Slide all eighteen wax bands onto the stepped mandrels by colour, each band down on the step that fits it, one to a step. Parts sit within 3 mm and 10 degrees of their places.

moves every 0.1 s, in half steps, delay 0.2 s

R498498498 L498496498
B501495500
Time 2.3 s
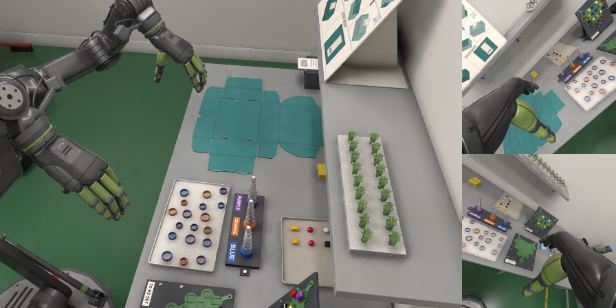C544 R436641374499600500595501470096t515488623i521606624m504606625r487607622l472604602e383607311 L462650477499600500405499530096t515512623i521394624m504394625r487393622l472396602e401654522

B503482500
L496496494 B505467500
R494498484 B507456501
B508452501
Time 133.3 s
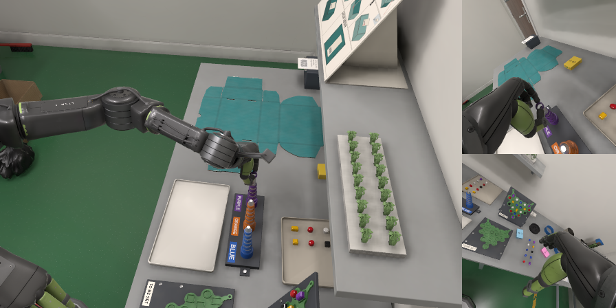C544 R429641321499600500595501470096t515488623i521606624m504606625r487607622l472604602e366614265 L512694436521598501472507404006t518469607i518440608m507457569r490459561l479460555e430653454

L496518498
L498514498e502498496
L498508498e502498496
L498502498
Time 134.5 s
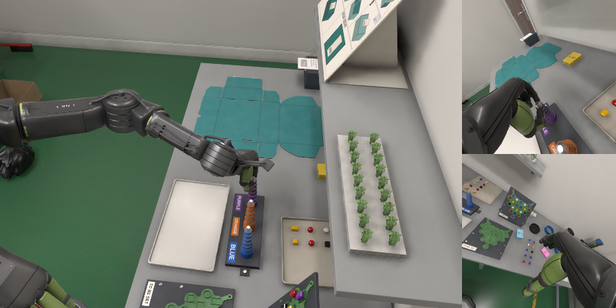C544 R429641321499600500595501470096t515488623i521606624m504606625r487607622l472604602e366614265 L512699436521598501472507404005t518469607i518439609m507457569r490459561l479460555e430655454

L446482510t499509501i499489499m500500501r500500501l500500501
L426474516t499506501i499491499m500500503r500500502l500500502
L416470518t499503500m500500504
L412470518m500500504r500500502l500500502e466490558
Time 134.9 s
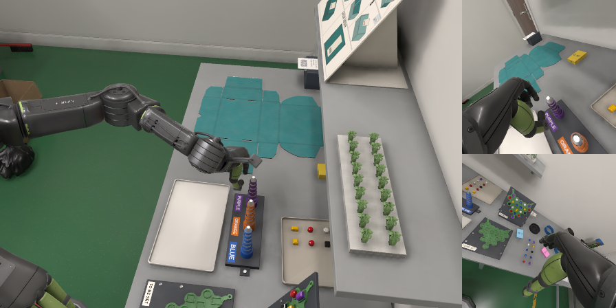C544 R429641320499600500595501470096t515488623i521606624m504606625r487607622l472604602e366614265 L504697438522598501471507404016t517476607i517432608m507457569r490459562l479460556e427655461

L418470516i500501500r500500502e468486550
L430474512i500501500e472488540
L448480508r500500502l500501501
L468484504
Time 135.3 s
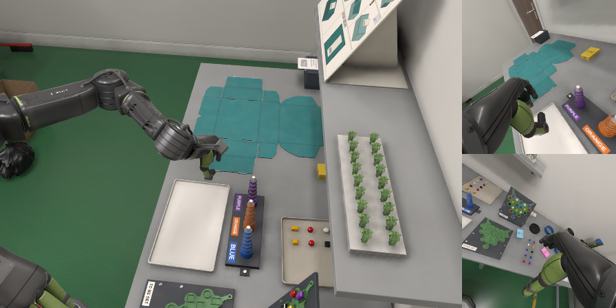C544 R429641321499600500595501470096t515488623i521606624m504606625r487607622l472604602e366614265 L486692442522598501471507404019t517477607i517429608m507457573r490459565l478460558e419653474

L484492502
L494496500l501500501
hold
hold
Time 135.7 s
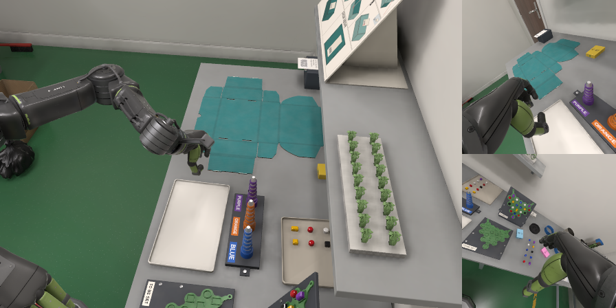C544 R429641321499600500595501470096t515488623i521606624m504606625r487607622l472604602e366614265 L480690443521598501472507404018t517477607i517430608m507457574r490459566l478461559e416652479

hold
hold
hold
hold
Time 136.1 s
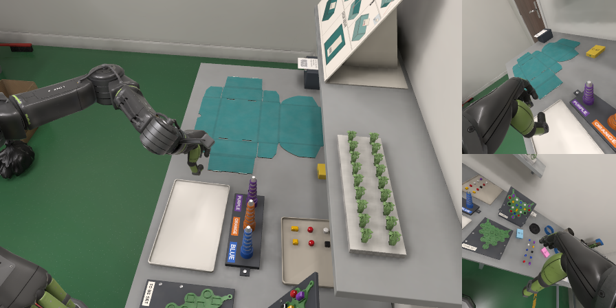C544 R429641321499600500595501470096t515488623i521606624m504606625r487607622l472604602e366614265 L480690443521598501472507404018t517477607i517430608m507457574r490459566l479461560e416652479

hold
hold
hold
hold
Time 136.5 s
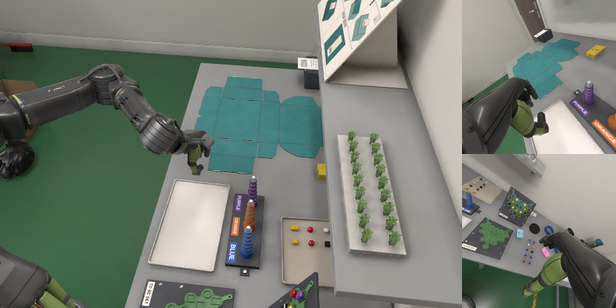C544 R429641321499600500595501470096t515488623i521606624m504606625r487607622l472604602e366614265 L480690443521598501472507404018t517477607i517430608m507457574r490459566l479461560e416652479

done
